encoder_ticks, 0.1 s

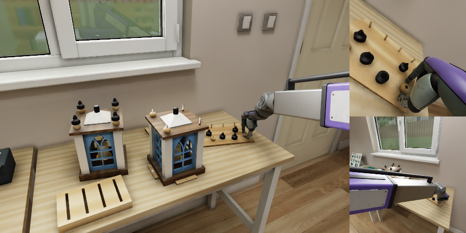R joints 22 69 229 11 -32 -17, 775 -253 28, 0 0 -100, 98 -21 0, 13, tips 15 25 122, 15 70 123, 6 36 87, -9 31 78, -18 32 70. Torso joints 708. Base. Camera 84 392 550, 82 -35 -44, -39 -92 1
2297,2828,229,2177,1679,1851,13,15,25,122,15,70,123,6,36,87,-9,31,78,-18,32,70,708,0,0,2048

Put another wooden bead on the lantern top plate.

2296,2826,229,2177,1682,1851,7,15,29,122,15,65,123,6,35,86,-9,31,78,-18,33,70,708,0,0,2048
